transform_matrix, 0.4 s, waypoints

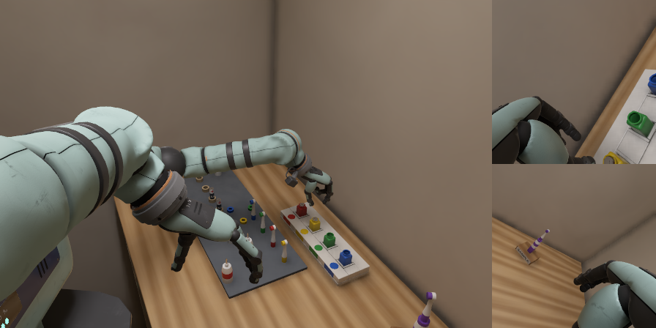R 341 33 1205, 0 0 -100, 100 0 0, 81, tips 13 -10 103, 18 89 104, 3 90 105. L 519 541 924, 2 0 -100, -96 -28 -2, 13, tips 13 -22 104, 13 -58 105, 5 -36 62. Base. Camera 423 -310 1586, -10 84 -54, 99 10 -2
right matrix: -0.001 1.000 -0.003 0.341 1.000 0.001 -0.004 0.033 -0.004 -0.003 -1.000 1.205; gripper: 0.081; thumb: 0.013 -0.010 0.103; index: 0.018 0.089 0.104; middle: 0.003 0.090 0.105
left matrix: 0.276 -0.961 0.016 0.519 -0.961 -0.276 0.001 0.541 0.004 -0.015 -1.000 0.924; gripper: 0.013; thumb: 0.013 -0.022 0.104; index: 0.013 -0.058 0.105; middle: 0.005 -0.036 0.062
base: 0.000 0.000 0.000

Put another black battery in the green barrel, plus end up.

right matrix: -0.001 1.000 -0.003 0.342 1.000 0.001 -0.004 0.033 -0.004 -0.003 -1.000 1.205
left matrix: 0.323 -0.946 0.013 0.495 -0.946 -0.323 0.001 0.550 0.004 -0.013 -1.000 0.936; gripper: 0.015; thumb: 0.013 -0.020 0.104; index: 0.013 -0.059 0.105; middle: 0.005 -0.036 0.061
